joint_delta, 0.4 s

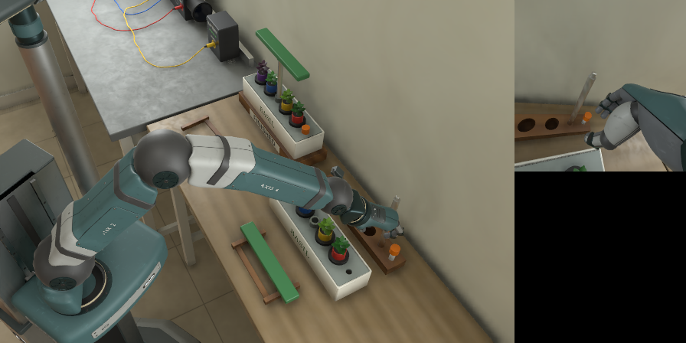R joints -45 36 89 15 23, 517 498 174, -10 23 -97, 89 46 2, 41, tips 15 19 124, 21 75 126, 4 75 125. Torso joints 666. Base. Camera 661 -203 1154, -37 54 -76, 82 57 0

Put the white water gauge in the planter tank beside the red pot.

R497651269605379499t500500500i500501500m500500500 B500500500
